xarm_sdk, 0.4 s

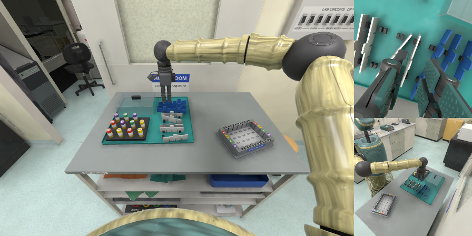R 733 187 152, 0 0 -100, 96 26 0, 24. Head 11 42. Camera 133 15 553, 73 14 -66, 19 -98 0
arm.set_servo_cartesian([732.8, 186.7, 152.2, -179.8, 0.0, 105.3])
arm.set_gripper_position(182)
head.move(10.7, 41.6)

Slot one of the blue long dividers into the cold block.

arm.set_servo_cartesian([780.9, 174.7, 102.7, -180.2, -0.1, 96.5])
head.move(10.8, 41.6)
